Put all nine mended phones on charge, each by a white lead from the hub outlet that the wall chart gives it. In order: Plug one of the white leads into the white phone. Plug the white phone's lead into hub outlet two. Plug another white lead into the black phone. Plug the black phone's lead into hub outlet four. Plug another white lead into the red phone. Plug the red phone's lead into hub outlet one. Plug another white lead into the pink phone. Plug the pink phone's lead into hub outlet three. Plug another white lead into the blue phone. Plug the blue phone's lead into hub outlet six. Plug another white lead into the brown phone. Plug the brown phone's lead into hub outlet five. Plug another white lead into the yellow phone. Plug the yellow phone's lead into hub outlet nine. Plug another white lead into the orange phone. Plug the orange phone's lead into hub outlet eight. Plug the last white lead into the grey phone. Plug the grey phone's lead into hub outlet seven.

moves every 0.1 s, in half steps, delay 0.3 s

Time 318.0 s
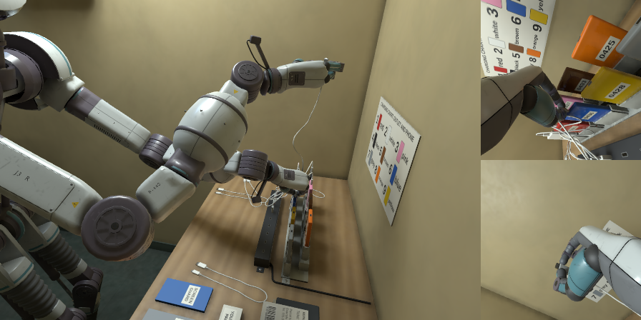C526 R561522455563492578578500437002t525542633i528573635m509556578e445589356 L553635464523575562403519514000t520451652i526430655m509444579e422613499

L492506501496504486500e481516525
L492506501499502490500
L496506501499500496500
L497508496
L497508496500498500500
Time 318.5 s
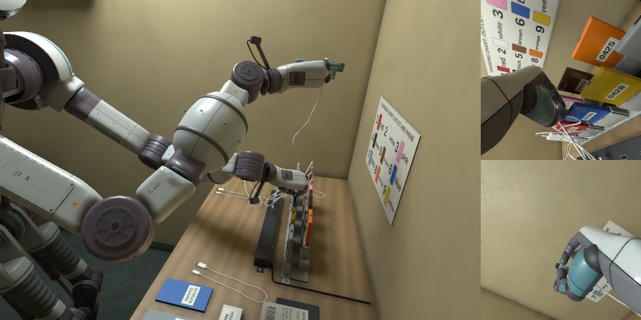C526 R561522455562492578578500437002t525542633i528573635m509556578e445589356 L552635464529574560404525515000t520451652i526430655m509444579e420615503

L498510500
L500510502
hold
L500508502500500500500
hold
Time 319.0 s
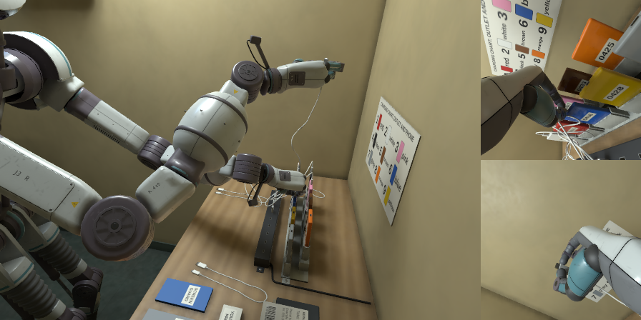C526 R561522455563492578578500437002t525542633i528573635m509556578e445589356 L552635464530574560405526514000t519450652i526430655m509444579e419616502

hold
hold
hold
L500504502
L500498502500500500500
